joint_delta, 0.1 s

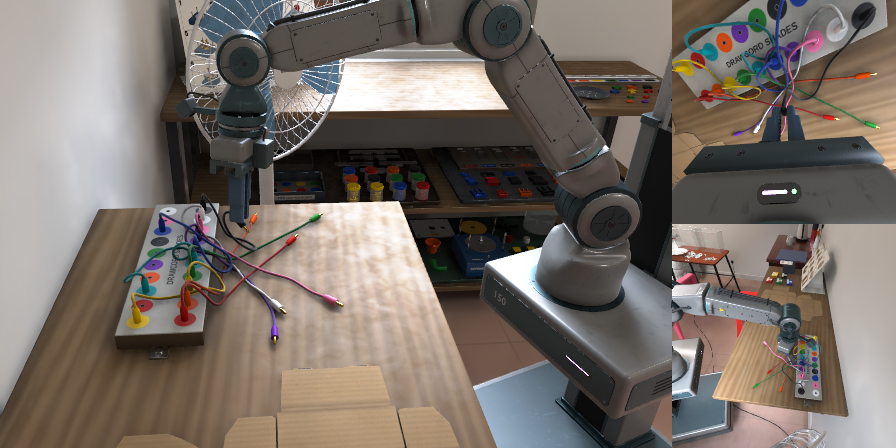R joints 23 32 11 71 1 73 25, 641 -144 94, 11 10 -99, -62 -77 -14, 9. Torso joints 302. Camera 869 646 545, -38 -78 -50, -90 43 2

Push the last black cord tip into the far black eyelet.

R492470487570426255428492
